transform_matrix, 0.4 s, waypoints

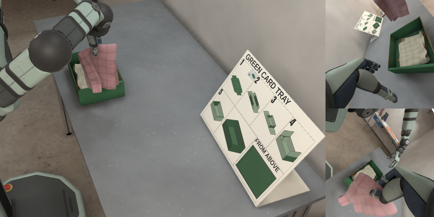R 392 0 270, 0 1 -100, -7 100 1, 0, tips 13 22 104, 17 33 102, 4 34 103, -10 38 102. L 425 348 170, 1 1 -100, -70 71 0, 79, tips 13 6 104, 17 -85 105, 3 -85 105, -10 -86 102. Base. Camera 256 -1060 982, 25 69 -68, 95 -32 2
right matrix: -0.998 -0.069 0.000 0.392 -0.069 0.998 0.007 0.000 -0.001 0.006 -1.000 0.270; gripper: 0.000; thumb: 0.013 0.022 0.104; index: 0.017 0.033 0.102; middle: 0.004 0.034 0.103; ring: -0.010 0.038 0.102
left matrix: -0.712 -0.702 0.007 0.425 -0.702 0.712 0.006 0.348 -0.009 -0.001 -1.000 0.170; gripper: 0.079; thumb: 0.013 0.006 0.104; index: 0.017 -0.085 0.105; middle: 0.003 -0.085 0.105; ring: -0.010 -0.086 0.102
base: 0.000 0.000 0.000

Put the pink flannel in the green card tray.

right matrix: -0.998 -0.070 0.001 0.392 -0.070 0.998 0.006 -0.012 -0.001 0.006 -1.000 0.270; thumb: 0.017 0.052 0.091; index: 0.015 0.020 0.094; middle: 0.005 0.028 0.099
left matrix: -0.712 -0.702 0.007 0.424 -0.702 0.712 0.005 0.348 -0.009 -0.001 -1.000 0.171; thumb: 0.013 0.007 0.105; index: 0.017 -0.086 0.105; ring: -0.011 -0.086 0.102
base: 0.000 0.009 0.000
